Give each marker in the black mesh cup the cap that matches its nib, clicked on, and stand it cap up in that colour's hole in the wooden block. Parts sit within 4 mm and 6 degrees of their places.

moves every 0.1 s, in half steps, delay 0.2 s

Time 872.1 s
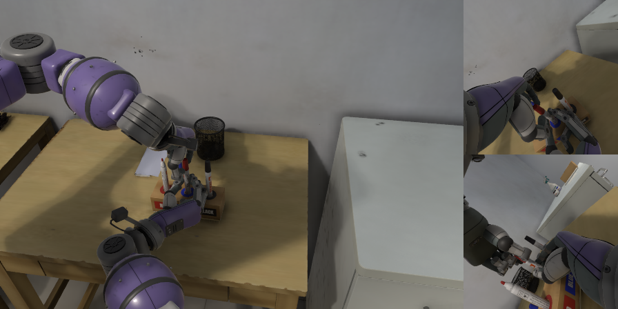C540 R478654409501499600600504499006t518537624i521557626m509557625r490540560e487639300 L477646410500600500474500403013t517473606i518433608m506457575r490459566e406591426

Rr500501497
hold
hold
hold
hold
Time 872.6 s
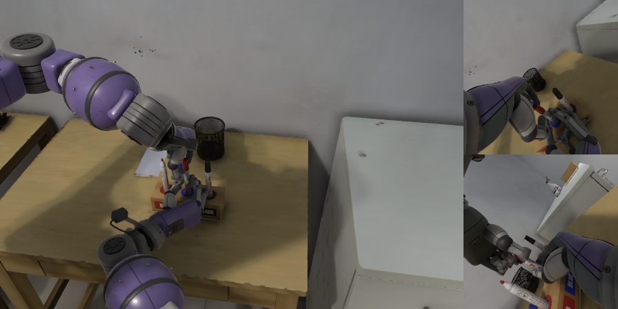C540 R478654409501499600600503499006t518537624i521557626m509557625r489542556e487639300 L477646410500600500474500403013t517473606i518433608m506457575r490459566e406591426

L502502504
hold
hold
hold
L504504501t500495500i500505500
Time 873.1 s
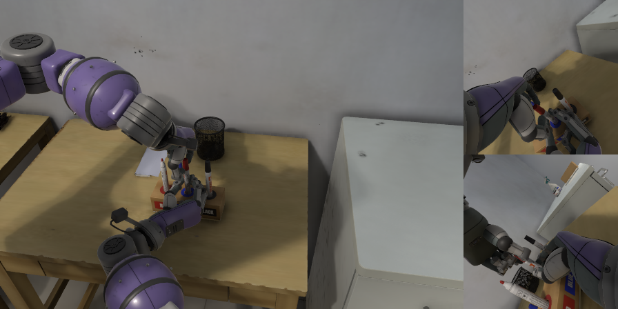C540 R478654409501499600600503499006t518537624i521557626m509557625r489542556e487639300 L477646410500600500474500403013t517473606i518433608m506457575r490459566e406591426

L506508502
hold
Lt500498500i500505500
Lt500502500i501505500
Lt500504500i501505500
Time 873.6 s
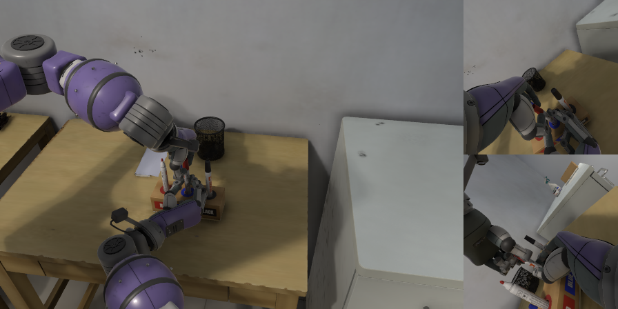C540 R478654409501499600600503499006t518537624i521557626m509557625r489542556e487639300 L477647411500600500474500403007t517469606i518437608m506457574r490459566e407592426

L502502501i501505500
Lt500502500i500505500
Li500505500
L502500501t500497499i500502498
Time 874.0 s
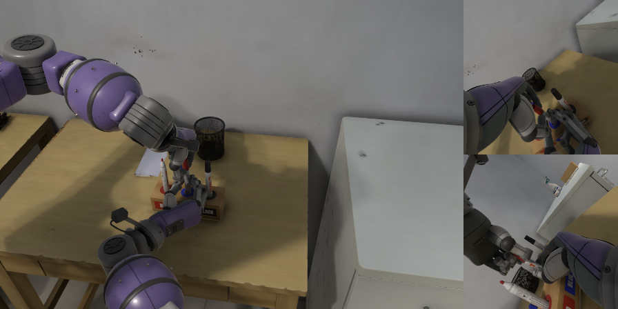C540 R478654409501499600600503499006t518537624i521557626m509557625r489542556e487639300 L477647411500600500474500403007t517472606i519443608m506457574r490459566e407592426

L502494501t501492497i502506495m501500498r500500498e496486502
L500488500t501487495i502511492m501500497r500500497e496484502
L500484500t502486493i503514491m500500497
L502482501t501487493i501514490m500500497r500500497
L504484501t501485492i499517489m500500497r500500497
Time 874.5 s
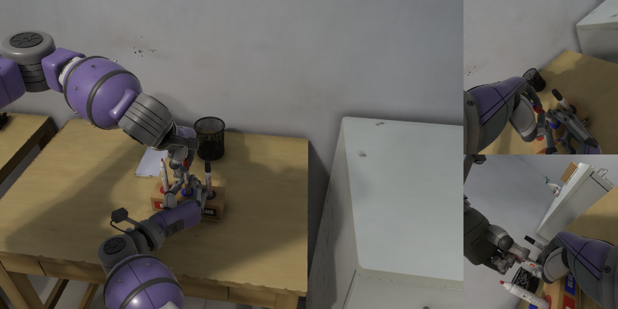C540 R478654409501499600600504499006t519537624i521557626m509557625r489542556e487639300 L477646411500600500474500403002t518468606i523445608m507457572r490459563e407590426

L502492501t501485491m500500497
Lt501484491m500500497r500500497
Lt501484490m500500497
hold
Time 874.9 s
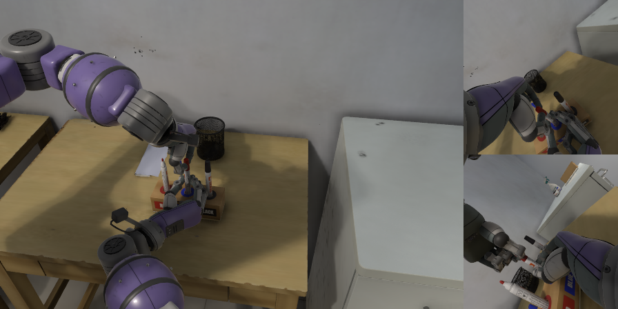C540 R478654409501499600600504499006t519537624i521557626m509557625r489542556e487639300 L477644411500600500474500403001t518467607i519445609m506457568r490459560e407589426

Li503517488m500500497r500499498
hold
hold
Lt500492495i501510494
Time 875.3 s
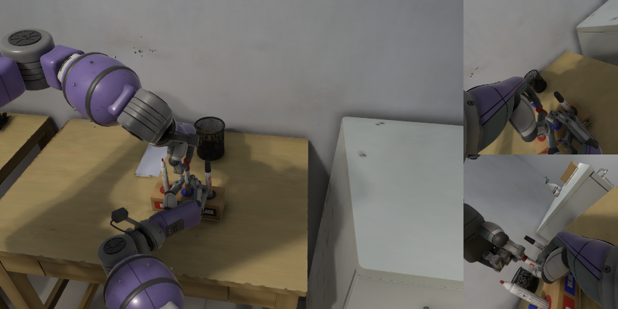C540 R478654409501499600600504499006t519537624i521557626m509557625r489542556e487639300 L477644411500600500474500403001t518467607i519445609m506457566r490459558e407589426

L502500501t500500499i500501500m500500501r500501501
Lt500501500i500499500
Lt500502500i500498500
L502506501t500502500i500498499
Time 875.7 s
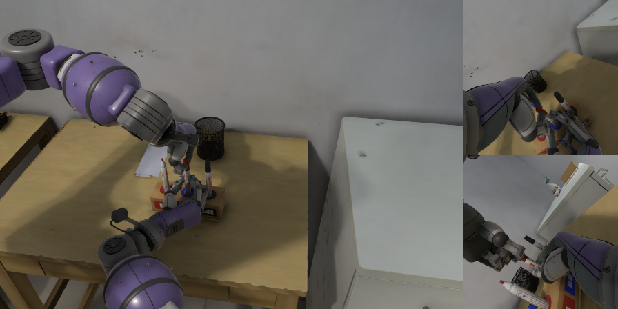C540 R478654409501499600600504499006t519537624i521557626m509557625r489542556e487639300 L477644411500600500474500403002t518467607i518445610m506457565r490459557e407589426

L502512501t500503499i500497499
L500516500t500508500i500490499m500500504r500500503
L500514500i499490499m500500506r500501505
L502510501t499503499i499493499m500500506r500501506
Lt499498499m500500505r500500505
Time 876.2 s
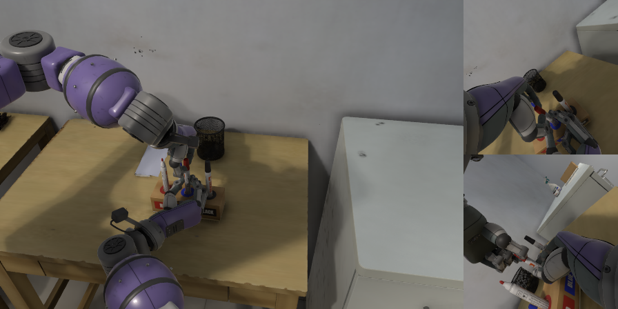C540 R478654409501499600600504499006t519537624i521557626m509557625r489542556e487639300 L477646410500600500474500403012t518474607i518437609m506457567r490459559e407590426

Lt500497499
Lt500498500m500500502
Lr500500501
hold
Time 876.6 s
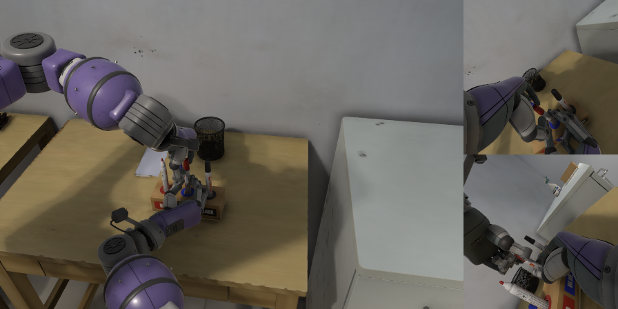C540 R478654409501499600600504499006t519537624i521557626m509557625r489542556e487639300 L477647410500600500474500403014t517474606i517433608m506457573r490460565e407591426

hold
L500504500t500496500i500505500m500500501
L500506500
L500504500500502500500t500496500i500505500
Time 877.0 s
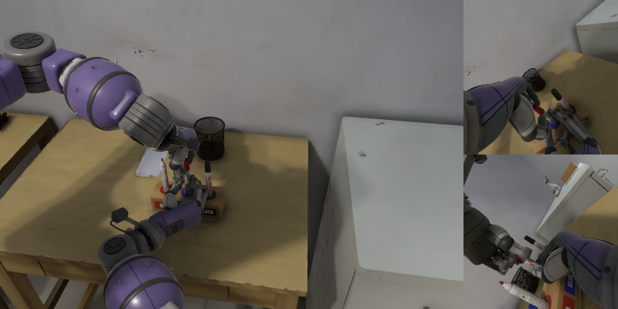C540 R478654409501499600600504499006t519537624i521557626m509557625r489542556e487639300 L477647410500600500474500403013t517473606i517433608m506457574r490460566e407591426

L502502501i500505500
Lt500498500i500505500
L502502501t500498500i500505500
Lt500497500i500505500
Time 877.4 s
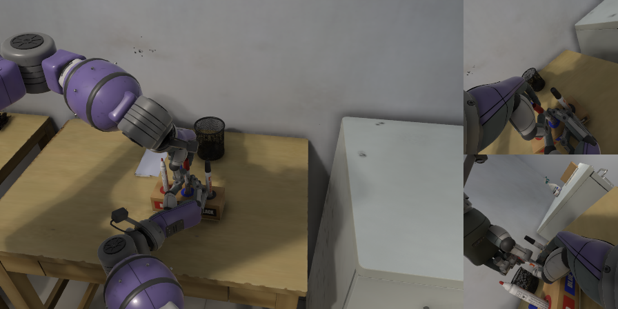C540 R478654409501499600600504499006t519537624i521557626m509557625r489542556e487639300 L477647410500600500473500404006t517469607i518439608m506457574r490460566e407591426

Li500505500
Lt501496497i501506496m500500499r500500499
L502500501t502489493i503511492m500500497r500500497
L502496501t502484490i503515489
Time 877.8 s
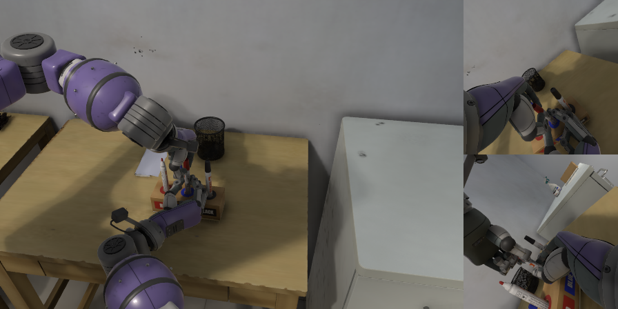C540 R478654409501499600600504499006t519537624i521557626m509557625r489542556e487639300 L477647410500600500473500404002t517467607i518443609m506457574r490460566e407591426

L502488501m500500497r500500497
L503482500t502483491i500517489m500500497r500500497
L502478501m500500497
Lt502482489m500500497r500500497
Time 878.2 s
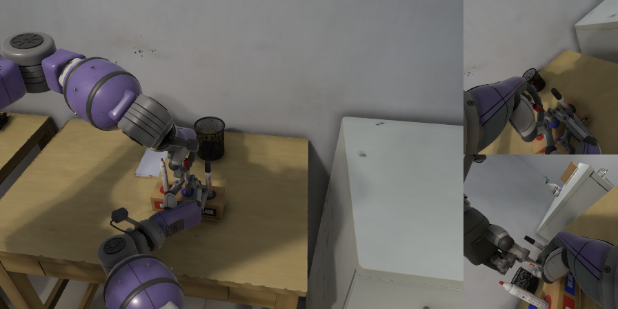C540 R478654409501499600600504499006t519537624i521557626m509557625r489542556e487639300 L477646410500600500473500404001t518466607i520443609m506457570r490460562e407591426

hold
L502502501t503483491m500500497r500499497
hold
Lm500500497r500499498
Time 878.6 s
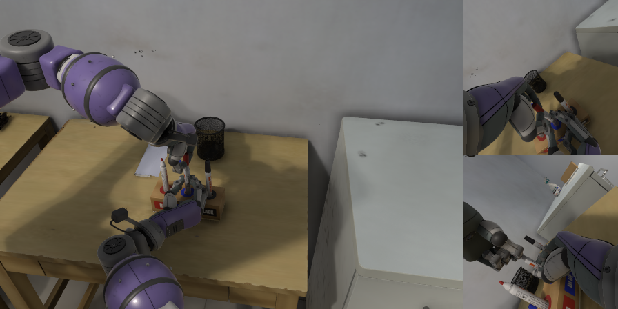C540 R478654409501499600600504499006t519537624i521557626m509557625r489542556e487639300 L477644410500600500473500404000t517465605i519444608m507457567r490460559e407589426

hold
Lm500499498r500499499
hold
L502500501t503485492i503515490m500499499r499499499
L502490501t502488494i502513492m500499499r499499499
L502476501t502490496i502511494
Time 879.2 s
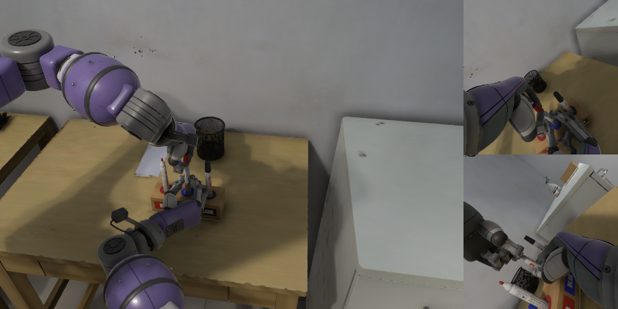C540 R478654409501499600600504499006t519537624i521557626m509557625r489542556e487639300 L477644410500600500473500404000t517465606i519444608m507456564r490458556e407589426

L500468503t502492497i501510495
L500470503t502493497i500509495
L502482501t502493497i500508495
Lt502494497i501507496
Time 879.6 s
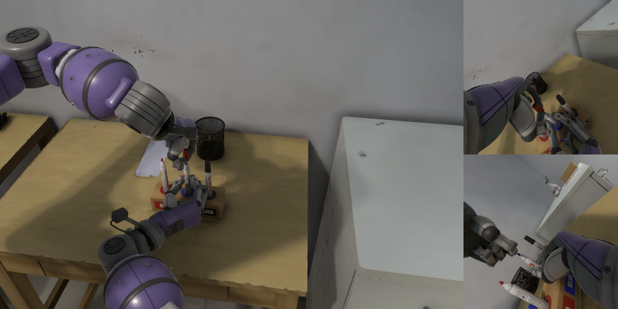C540 R478654409501499600600504499006t519537624i521557626m509557625r489542556e487639300 L477639410500600500473500404001t517465606i519444609m507455563r489457556e406587426

L502502501
hold
Lt500494498
Lt500495498
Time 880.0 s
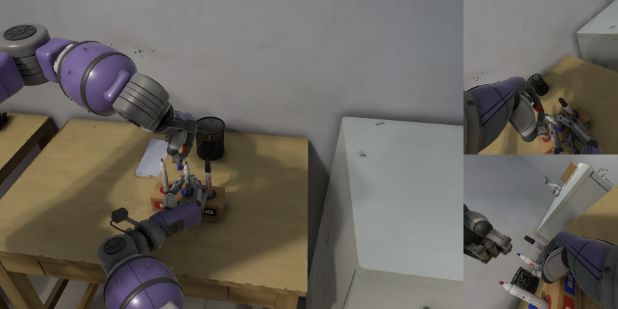C540 R478654409501499600600504499006t519537624i521557626m509557625r489542556e487639300 L477637410500600500473500404002t519466606i519444608m507455563r489457556e406587426

Rt501530486i499483493m497485493r500501500 L499502502i500506496
R500510497t500511497i500494498m499495498 L485502505500500497500
R500500497t500499500i500501500m500501500r500499500 L467500508502498494500i501506497e463498516
R500498500t500499500r500499500 L448500511504498493500e450496518
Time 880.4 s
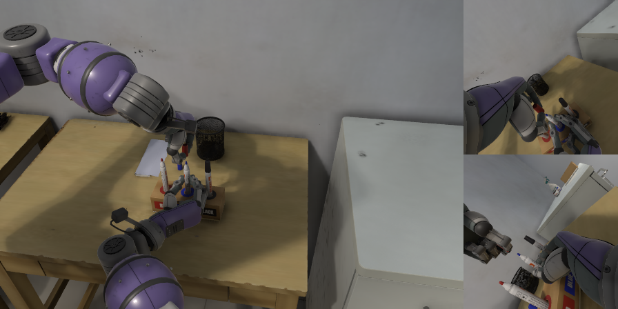C540 R478654409501499600600504499006t519537624i521557626m509558625r489542556e487639300 L477637410500600500473500404002t518466607i519444608m507455563r489457556e406587426

Rt500499499i499502499m500501499 L443500511505500491500e442498519
Rt500499499i499502499m500502499 L454506508502500491500
Rt499496500i499506500m500505500r500500502 L472510505
Rt497492500i501507500m500507500r500499505 L487510502
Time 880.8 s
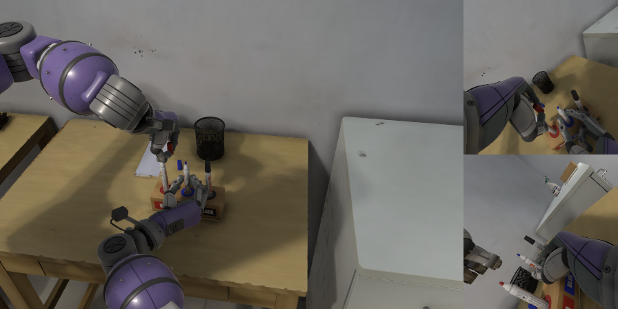C540 R478654409501500600600505499011t519534624i522559625m509560625r489542556e487639300 L467637413507600503474505404002t518466607i519444608m507455563r489457556e394587430

R501500496t497493500m499506500r500500507
R500500482t497496500m498503500r500501505
R502500467i501501500m499501500r501499506
R512500449m499500500e521494457
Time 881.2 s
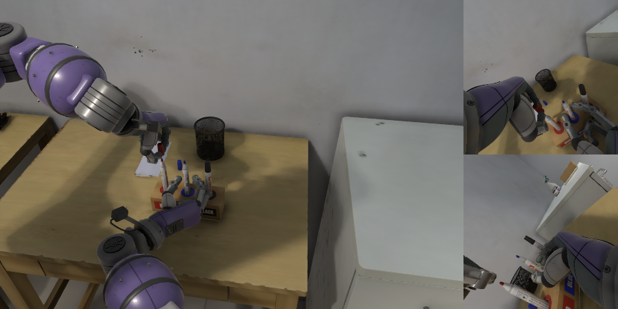C540 R478654408501500600600505499023t517527624i522565625m508566625r489541560e487639300 L464638413508600503474505403002t518466607i519444608m507455563r489457556e392587430

R522498440i501500500e528486445
R540498447r500500501e528482445
R551498462
R546498477
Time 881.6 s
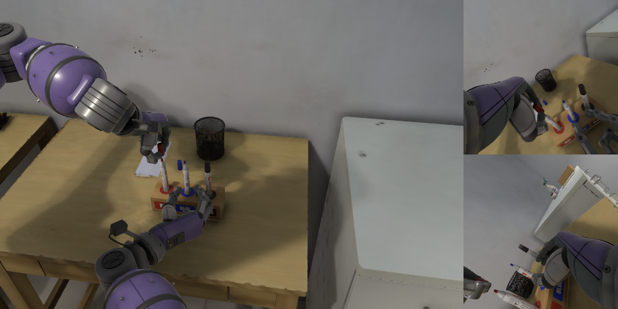C540 R481653397501500600600505499026t515526624i523566625m507567625r490540566e492637288 L464638413507600503474504403002t518466607i519444608m507455563r489457556e392588430

R534498485
R515500492
R505500497
hold
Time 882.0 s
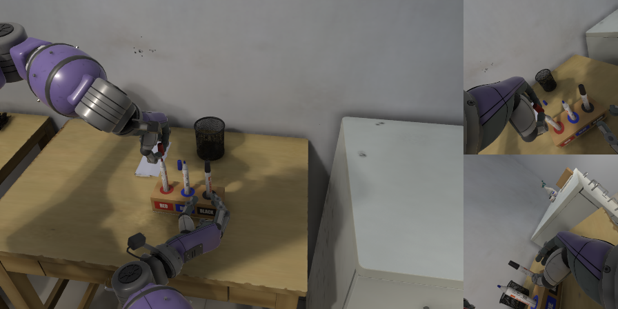C540 R490653392501500600600505499026t515526624i523566625m507567625r490540566e495634282 L464638413507600503474504403002t518466607i519444608m507455563r489457556e392588430

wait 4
L498500499
hold
hold
hold
L500508500498500499500
L498516499497500497500
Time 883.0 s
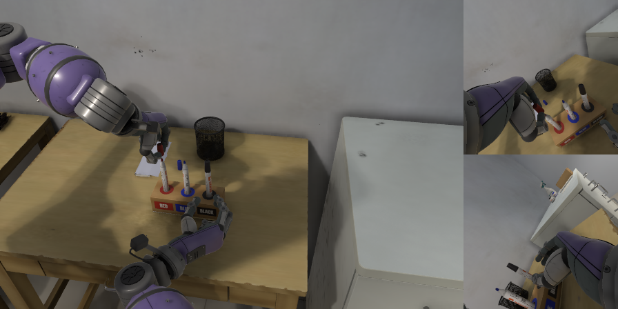C540 R490653392501500600600505499026t515526624i523566625m507567625r490540566e495634282 L464638413507600503474504403002t518466607i519444608m507455563r489457556e392588430

L498520499496500499500
L500520500
L500520500
L500520500
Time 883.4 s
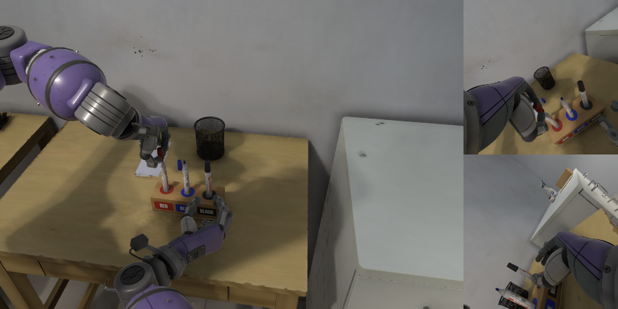C540 R490653392501500600600505499026t515526624i523566625m507567625r490540566e495634283 L464642412508600500474502403002t518466607i519444608m507455563r489457556e392590431

L500512500
hold
hold
hold
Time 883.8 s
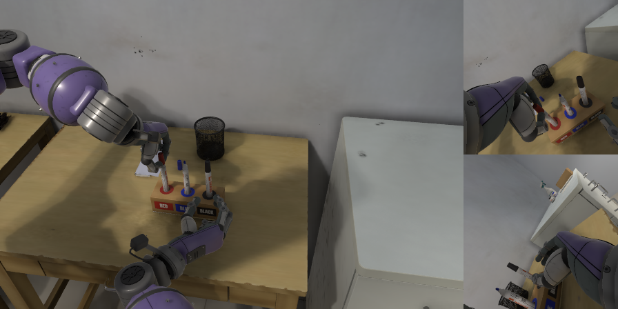C540 R490653392501500600600505499026t515526624i523566625m507567625r490540566e495634282 L464645412508600500474502403002t518466607i519444608m507455563r489457556e392591431

Lt501496500i501505499
Lt501501506i498495510m500500502r500500501
Lt500520517i496473518m500501505r501501503
Lt493537516i497458514m500502508r501503506
Lt499537510i499461505m500500507r500502508
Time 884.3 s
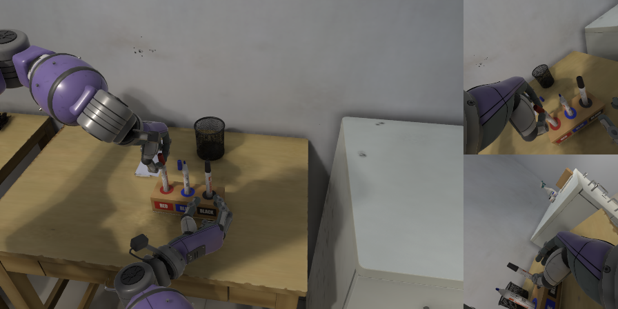C540 R490653392501500600600505499026t515526624i523566625m507567625r490540566e495634283 L464645412508600500474502403010t519470614i516436620m507455565r490457557e392591431

Lt499527500m500500506r500502507
Lt501513498i500490498m500500504r500500505
hold
Li500498499
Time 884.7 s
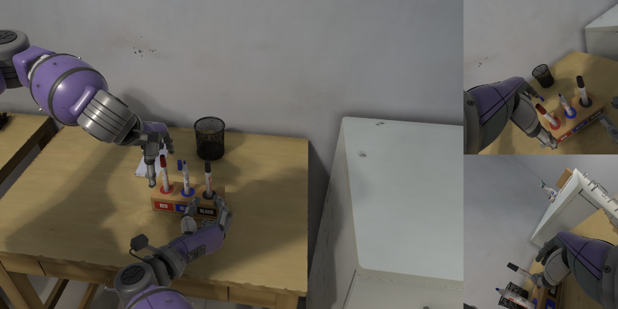C540 R490653392501500600600505499026t515526624i523566625m507567625r490540566e495634282 L464645412508600500474502403068t516509624i515396624m507456573r490460565e392591431

hold
L500498500
L500482500
L500464503501500498500t500498500i500502500
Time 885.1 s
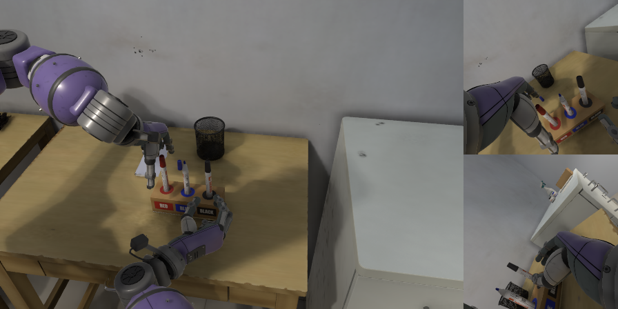C540 R490653392501500600600505499026t515526624i523566625m507567625r490540566e495634282 L464645412508600500474502403069t515512623i515398625m507457574r490460566e392591431

L496458520498500490500t500493501i500507500e470482504
L493468542494500482500t500488501i500510500e440488509
L489482567491498474500t500485501
L489496583490498468500t500487500i500509499
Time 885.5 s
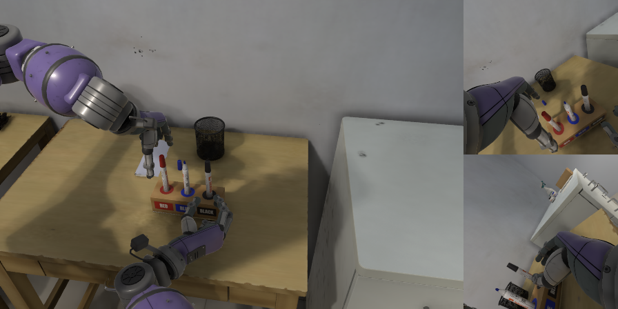C540 R490653392501500600600505499026t515526624i523566625m507567625r490540566e495634282 L464638416514599499474503403059t515505624i515407626m507457574r490460566e385588432

L488514590492498469500t500488500i500511500
L488530590492500472500t500488500i500512500
L490554573492500475500t500488500i500512500
L491578553494498479500t500489500i500512500
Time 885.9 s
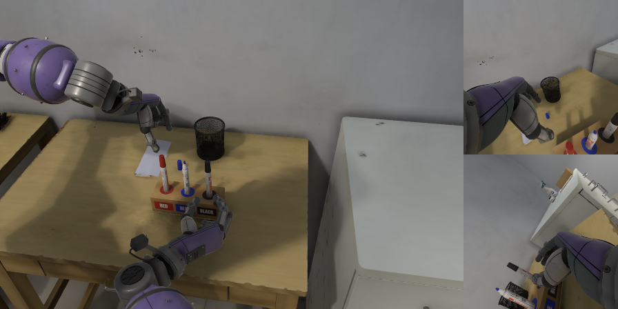C540 R490653392501500600600505499026t515526624i523566625m507567625r490540566e495634282 L462639434535593493476501403036t515489624i515419625m507457574r490460566e366593432

L496588539496498483500t500491500i500511500
L497586534495500485500t500491500i500505500e485524495
L496566526498500487500t500498499i500505499e491514498
L496546517498498490500t502479494i503523493m500500498r500500498
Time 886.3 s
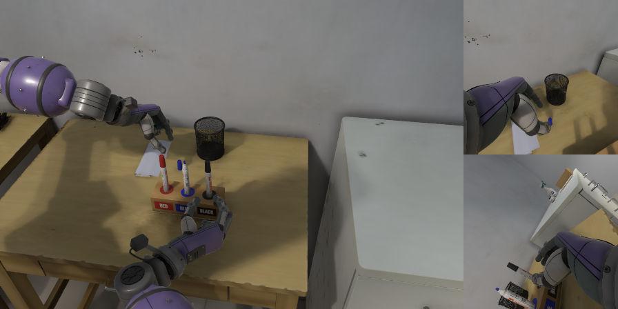C540 R490653392501500600600505499026t515526624i523566625m507567625r490540566e495634282 L462656444546588489476500403018t515477625i515432626m507457574r490460566e359599431

L499524507t500498500i500501500m499500500r500501500
Lt501486497i502512497m500500499r500500499
Lt499508503i498488503m500500501r500500501
L498500499m500500501
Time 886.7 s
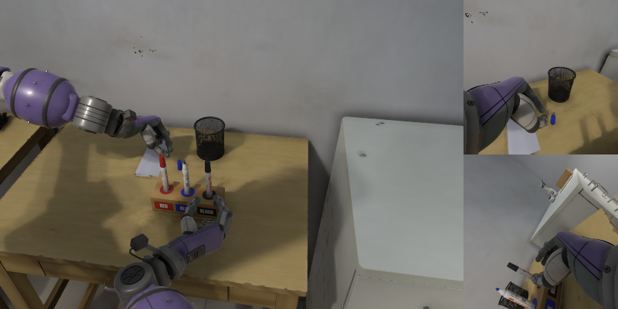C540 R490653392501500600600505499026t515526624i523566625m507567625r490540566e495634282 L461662446550586488477500403003t516467622i517442623m506457573r490460566e359600431

hold
hold
hold
L511512496
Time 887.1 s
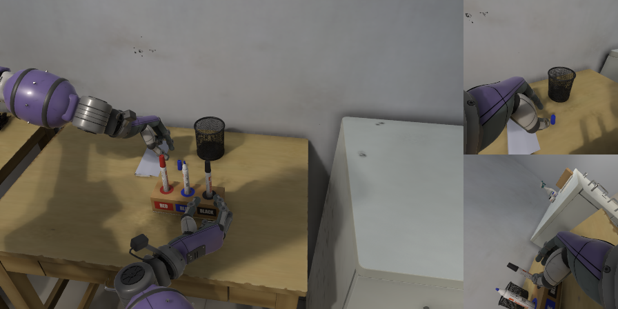C540 R490653392501500600600505499026t515526624i523566625m507567625r490540566e495634282 L461662446550586488477500403013t515473625i515434625m506457574r490460566e359600431

L522524493500502500500
L525528492
L521526494t500495500i500502500
L515524495t500493499i500504500
